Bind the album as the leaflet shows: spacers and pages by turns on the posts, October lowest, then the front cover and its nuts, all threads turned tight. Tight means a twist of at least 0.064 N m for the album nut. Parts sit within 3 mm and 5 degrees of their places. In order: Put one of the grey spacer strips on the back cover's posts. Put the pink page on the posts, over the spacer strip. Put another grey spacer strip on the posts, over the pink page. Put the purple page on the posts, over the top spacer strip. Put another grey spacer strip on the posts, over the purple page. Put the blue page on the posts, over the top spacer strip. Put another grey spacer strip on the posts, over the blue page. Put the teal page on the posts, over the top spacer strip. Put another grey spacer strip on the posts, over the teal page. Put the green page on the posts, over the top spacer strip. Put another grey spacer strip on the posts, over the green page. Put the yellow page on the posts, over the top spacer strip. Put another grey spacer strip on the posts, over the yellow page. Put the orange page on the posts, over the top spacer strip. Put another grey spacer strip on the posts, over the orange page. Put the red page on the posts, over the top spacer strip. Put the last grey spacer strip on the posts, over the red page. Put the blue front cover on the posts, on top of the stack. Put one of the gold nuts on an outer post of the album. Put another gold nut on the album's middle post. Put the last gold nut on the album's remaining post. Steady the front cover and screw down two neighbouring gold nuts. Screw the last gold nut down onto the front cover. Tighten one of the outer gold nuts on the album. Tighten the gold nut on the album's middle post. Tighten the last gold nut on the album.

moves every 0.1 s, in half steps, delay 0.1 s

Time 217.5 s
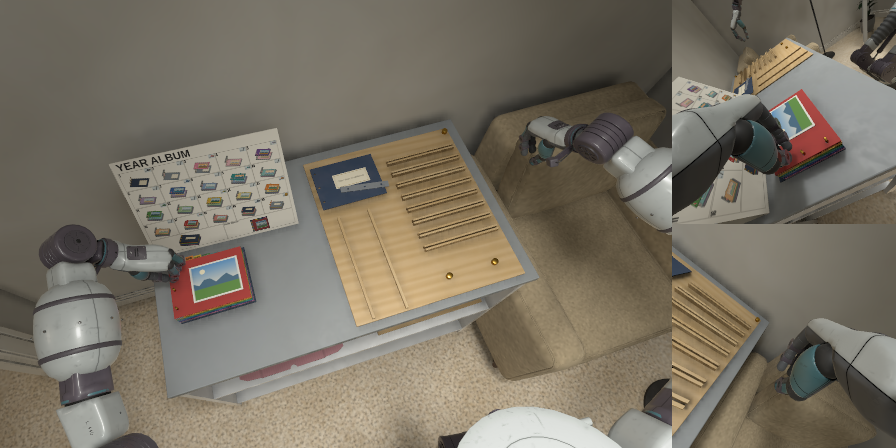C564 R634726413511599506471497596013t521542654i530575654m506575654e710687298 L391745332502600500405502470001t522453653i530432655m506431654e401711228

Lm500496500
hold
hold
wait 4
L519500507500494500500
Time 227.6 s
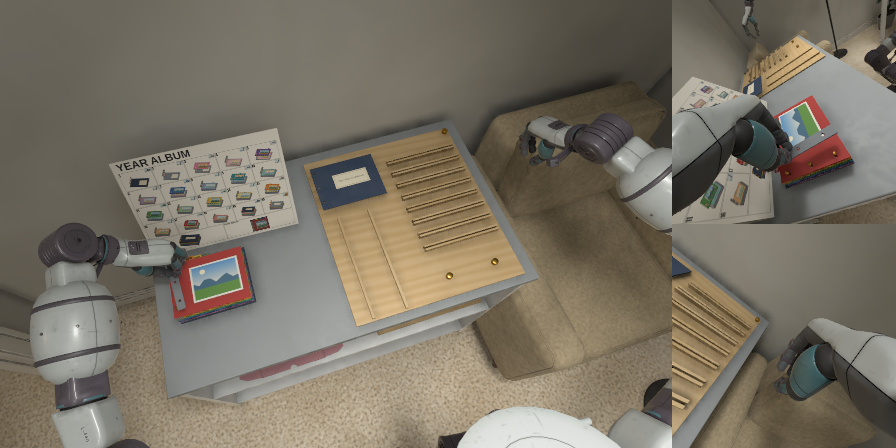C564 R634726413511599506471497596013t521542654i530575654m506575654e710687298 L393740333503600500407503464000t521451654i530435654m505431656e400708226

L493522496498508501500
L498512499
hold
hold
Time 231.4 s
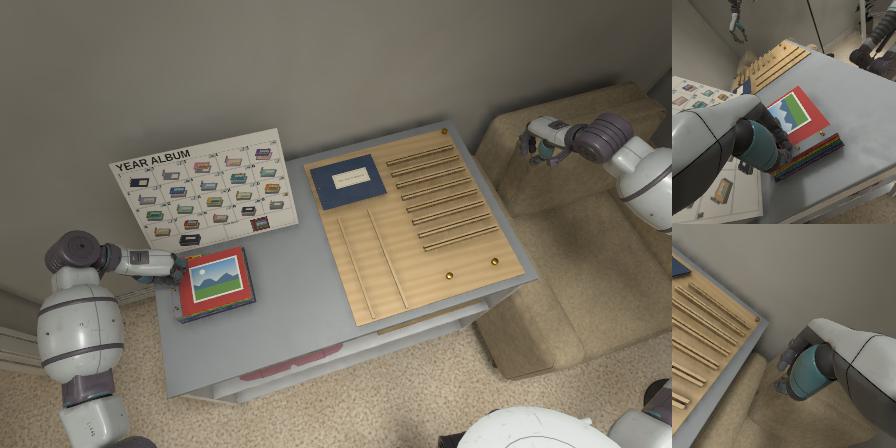C564 R634726413511599506471497596013t521542654i530575654m506575654e710687298 L391751332505600502404505471000t521451653i530433654m506430655e401712227

hold
Lt500502500
hold
L500490500
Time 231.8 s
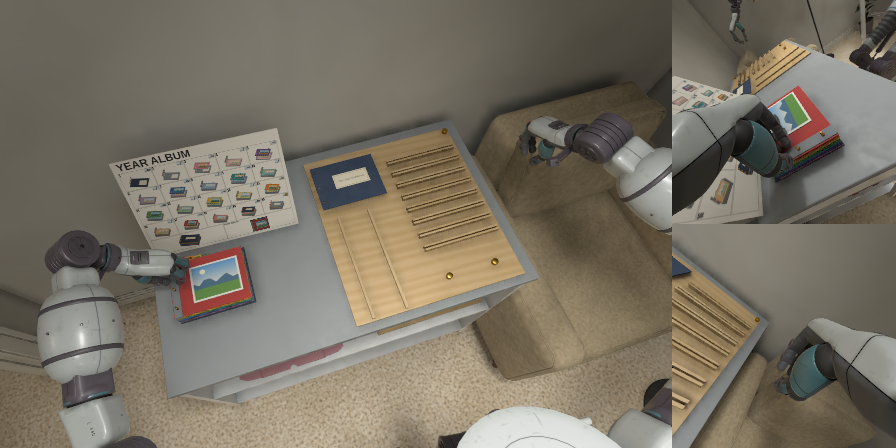C564 R634726413511599506471497596013t521542654i530575654m506575654e710687298 L391751332505600502404505471013t521459653i530425654m506425654e401712227

L500474500
L500464500
L501468498
L501480498
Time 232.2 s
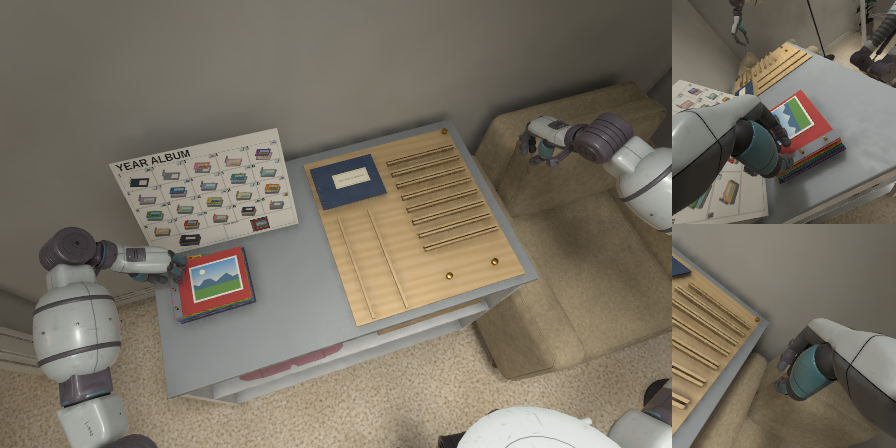C564 R634726413511599506471497596013t521542654i530575654m506575654e710687298 L391746332505600502404505471013t521459653i530425654m506425654e401711228

hold
hold
hold
hold
L500486500e500486500
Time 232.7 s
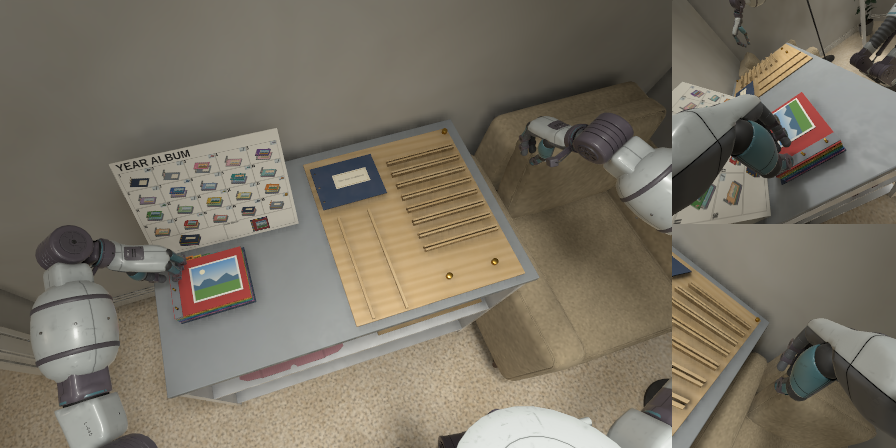C564 R634726413511599506471497596013t521542654i530575654m506575654e710687298 L391744332505600502404505471013t521459653i530425654m506425654e401711228

L500474500e501486502
L501472498e501492502
L502484499e501498502
L500492500e500494500
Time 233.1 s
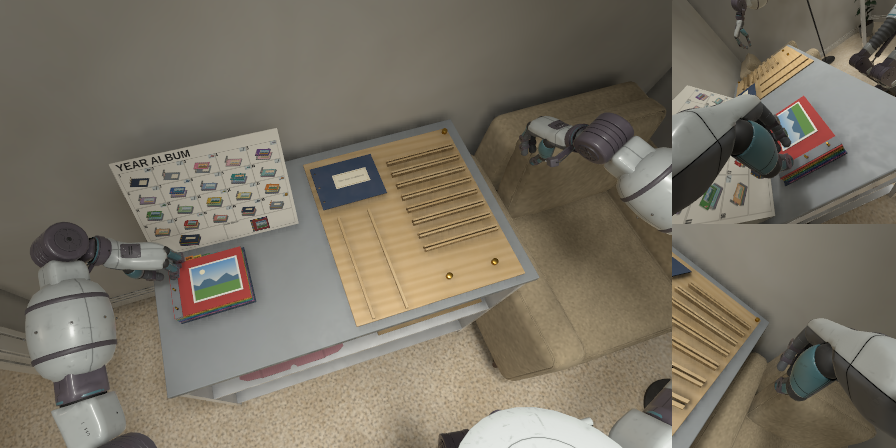C564 R634726413511599506471497596013t521542654i530575654m506575654e710686298 L391740332505600502404505471013t521459653i530425654m506425654e401709228

Le500496500
hold
hold
hold
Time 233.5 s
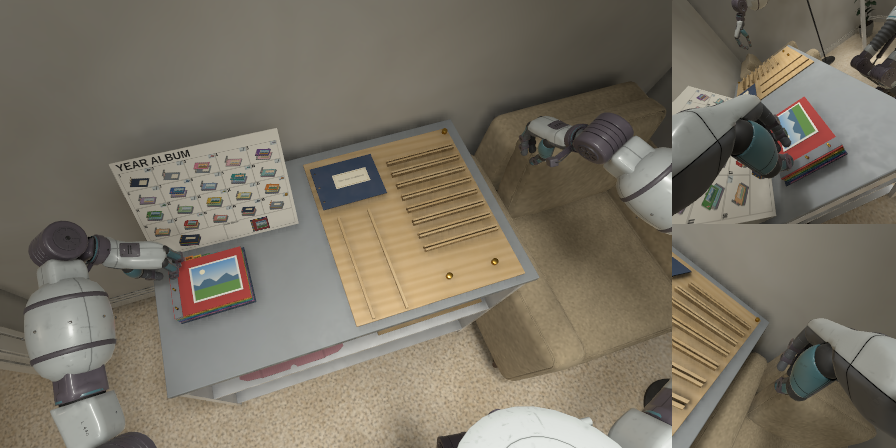C564 R634726413511599506471497596013t521542654i530575654m506575654e710687298 L391739332505600502404505471013t521459653i530425654m506425654e401708228

B500504502
B499511505
B498520508
B497526510
B497530511
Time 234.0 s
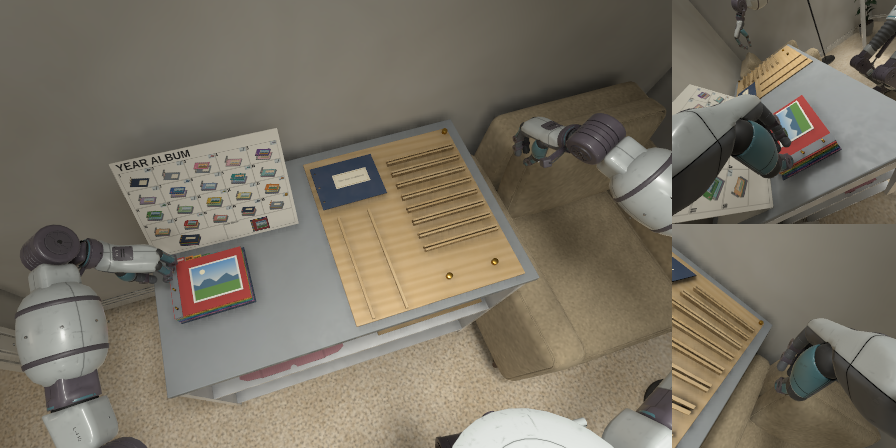C564 R628726412510599506470497595013t521542654i530575654m506575654e705687299 L386739329504600501405504470013t521459653i530425654m506425654e396708225

B497532512
B497532512
B497529512
B498524510
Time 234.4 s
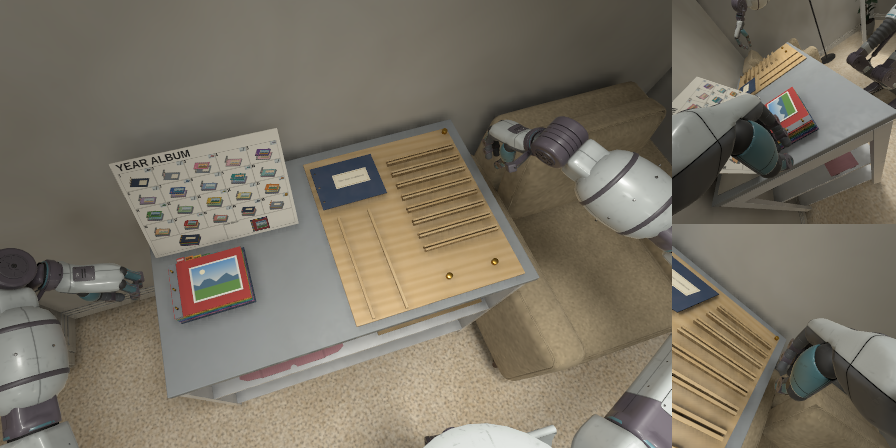C564 R606726410510599506467497594013t521542654i530575654m506575654e688687299 L368739317504600502406505467013t521459653i530425654m506425654e382708214

B498518507
B499510504
hold
hold
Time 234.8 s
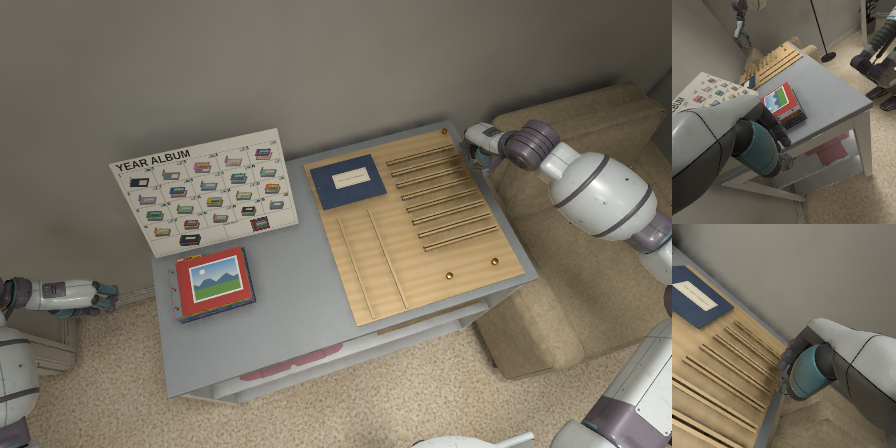C564 R593726407511599507464498593013t521542654i530575654m506575654e677687299 L356739310505600502407505465013t521459653i530425654m506425654e374708207

hold
hold
hold
hold
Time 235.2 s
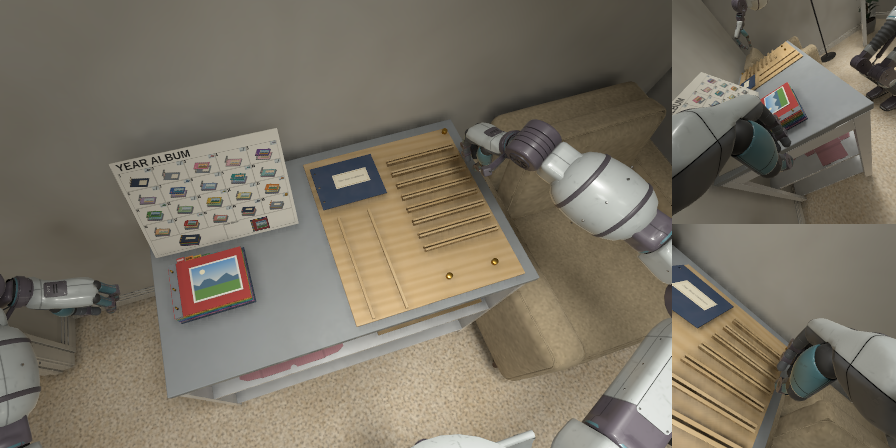C564 R594726408510599507464497593013t521542654i530575654m506575654e678687299 L357739310504600502407505465013t521459653i530425654m506425654e374708208

hold
hold
hold
Rt500492501i500511501m500504501
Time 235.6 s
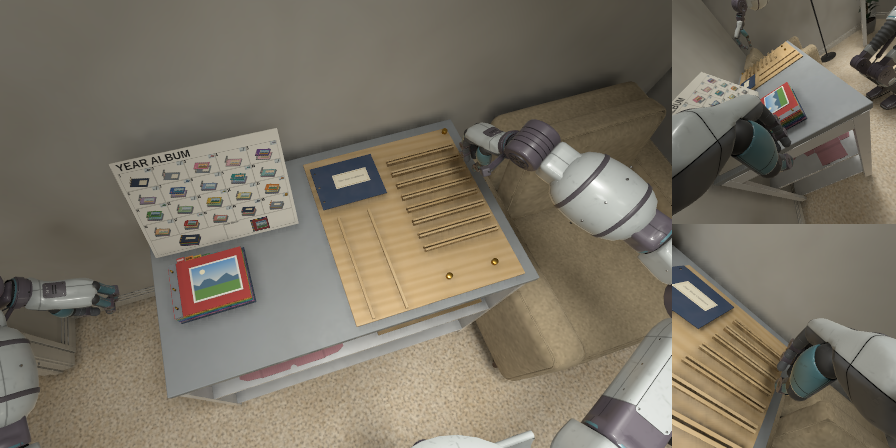C564 R593726408510599507464497593013t521542654i530575654m506575654e677687299 L357739310504600502407505465013t521459653i530425654m506425654e374708207

Rt498466502i500540499m499526502
Rt498442495i500561490m499557494
Rt500430480i500568476m500568483
Rt498448477i499545478m501553479
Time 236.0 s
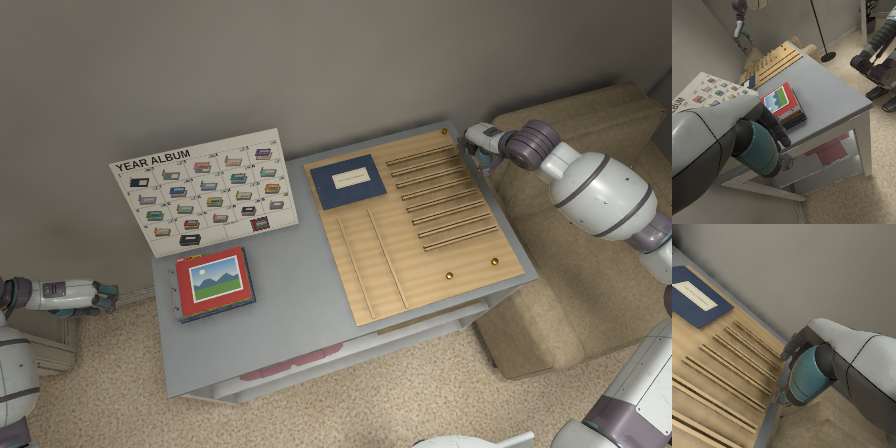C564 R593726408510599507464497593077t520510656i530613654m505603656e677687299 L357739310504600502407505465013t521459653i530425654m506425654e374708207

Rt501471481
Ri500508494m500513491
Rt502496496m500507495
Rt501498498
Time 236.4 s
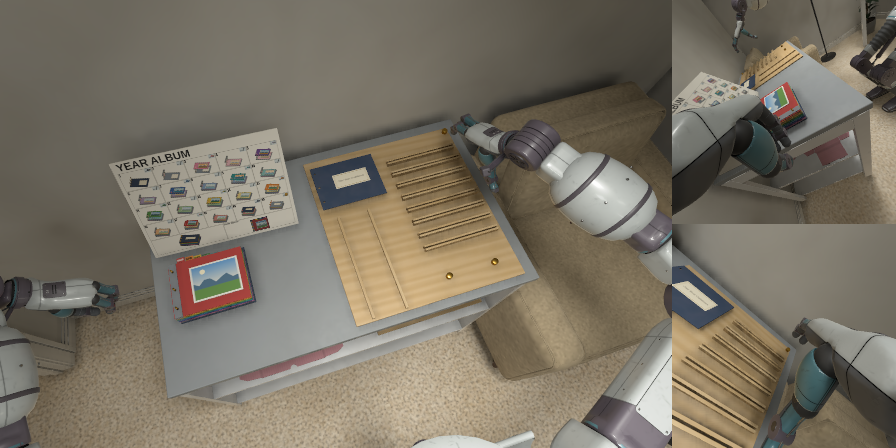C564 R593726408510599507464497593119t520457632i530658632m506656635e677687299 L357739310504600502407505465013t521459653i530425654m506425654e374708207

hold
R498500499t500505503i500499501m500499501
R482506502i500495505m500495505 L504500506500494500500
R463514503 L511502510500484500500
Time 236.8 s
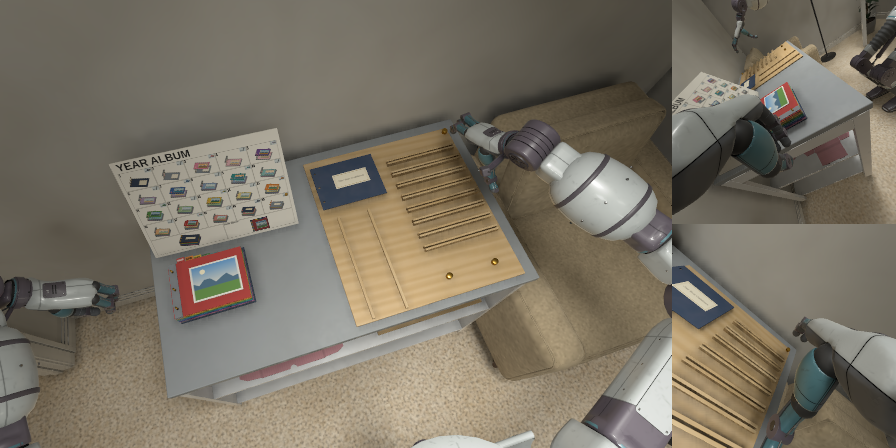C564 R593726408510599507464497593119t521458632i530659631m506659632e677687299 L357739310504600502407505464013t521459653i530425654m506425654e374708207

R438524507500502500500t500504505i500495505m500495505 L517504517500476500500
R421528507t500503505i500495505m500495504e457492537 L520504522500470500500
R407534509i500498502m500499501e446490544 L523504525499464502500
R401536509500502500500t500503501i500496502m500498501e438492548 L525504526499460502500
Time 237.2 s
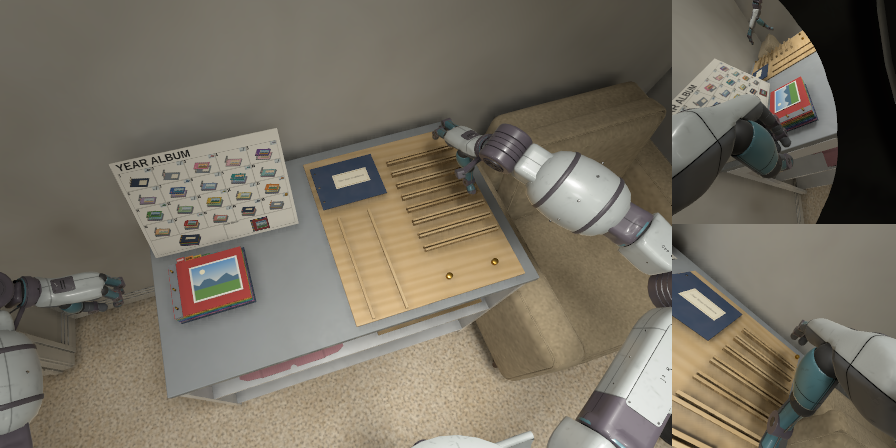C564 R579731409510599506465498594119t521463638i530653638m506652639e671686305 L361739314504600502415504447013t521459653i530425654m506425654e373709204

R399538508t500499499i500498501e434494548 L526504527500460500500
R398536510502502501500t500501500m500499500 L526504529500462500500
R398536510502502501500t500504502i500497502m500498500 L525504526500462500500
R398538510500502500500t500509505i500493503m500497501e422500544 L525504526502464501500
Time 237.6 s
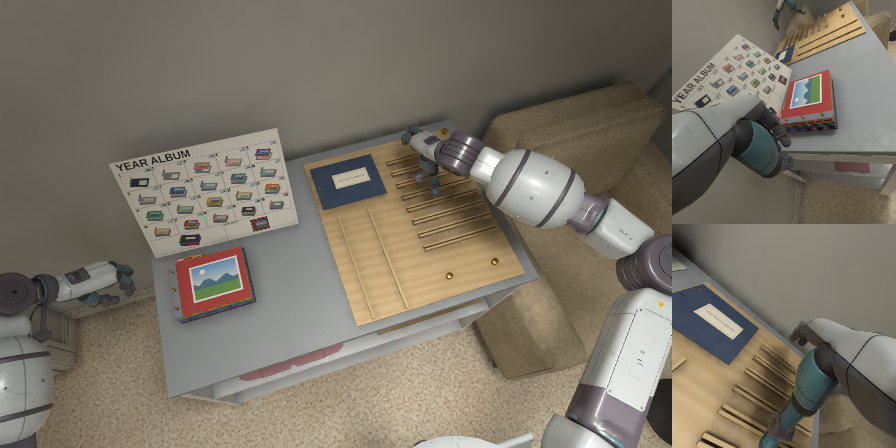C564 R557739411510599506467498594119t521464638i530650639m506652639e657685315 L366740320502600500434502425013t521459653i530425654m506425654e373708199

R399536508500502500500t500509505i500493503m500497502 L520502522502470501500
R399534508t500505503i500496502 L515502516502476501500
R400536511502502501500t500492496i500506497m500503500e416512538 L511500510502482501500
R401538509t500491496m500503500e413508534 L508500507500488500500e499492496
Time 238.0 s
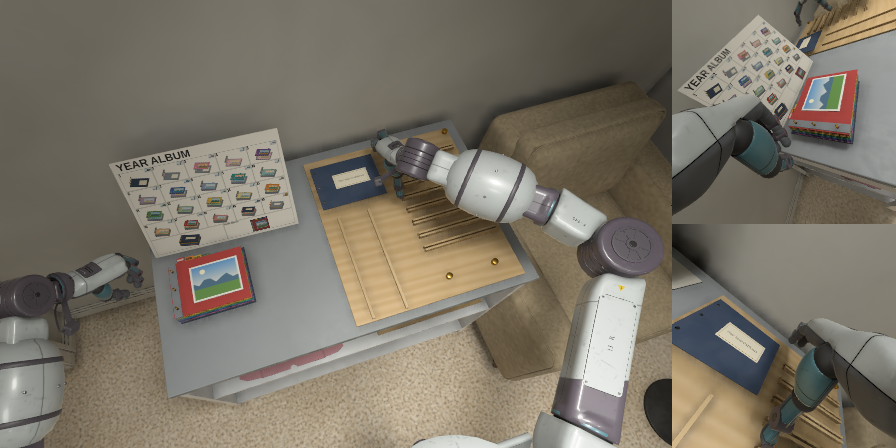C564 R536746413511599505468498595119t521473643i530644642m506649641e639686325 L370741324501600500451501413013t521459653i530425654m506425654e372709196

R404536507502502501500e412508530
R408532507502502501500e416510525
R423528506i500501500
R442522507
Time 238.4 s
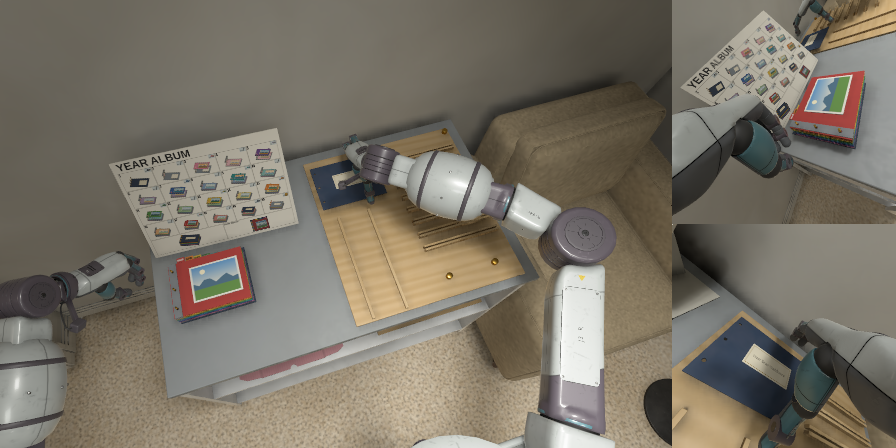C564 R516754415511599505470498595119t521464639i530650639m506652640e621688331 L371741325502600500454501411013t521459653i530425654m506425654e372708196

R462514505
R476508502
R487504500502502501500
hold
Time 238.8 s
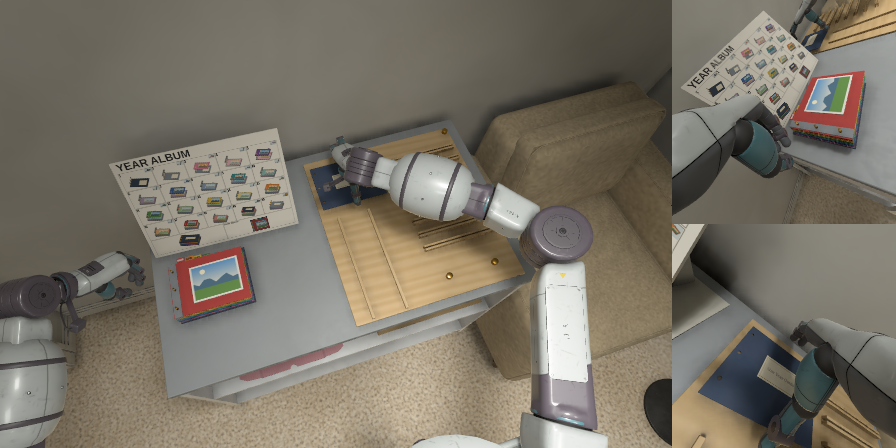C564 R508756416511599506470498595119t521464639i530651639m506652640e612690333 L371741325502600500454501411013t521459653i530425654m506425654e372708195

R500502500500500500500 L500502500
hold
R500500500
hold
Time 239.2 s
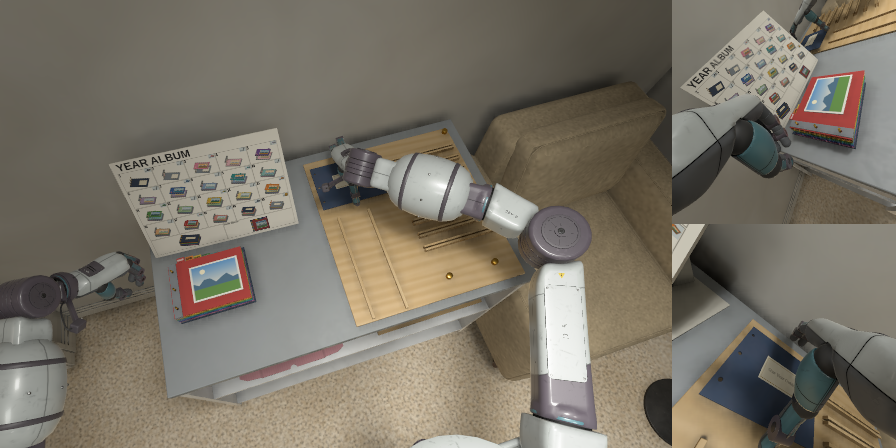C564 R508757416511599506471498596119t521464639i530651639m506652640e611690334 L371741325502600500454501411013t521459653i530425654m506425654e372708195

hold
R503512503
R506524506
R506530506e499510502
R503526503e497504501
R500520500501500498500
